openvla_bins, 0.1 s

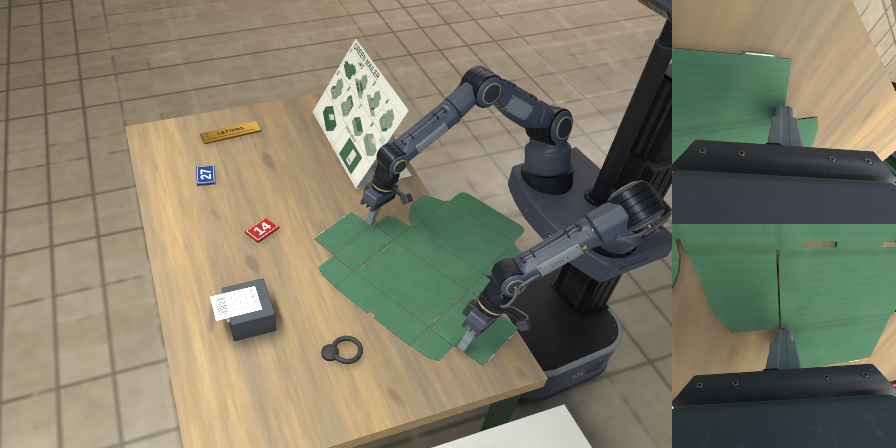R 102 -11 1877, -23 75 62, -63 38 -68, 0. L 316 299 1580, -37 79 49, -57 22 -79, 0. Base. Camera 1350, 3 -70 -72

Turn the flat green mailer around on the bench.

124 133 123 129 117 124 1 141 125 131 133 123 120 3 128 128 128
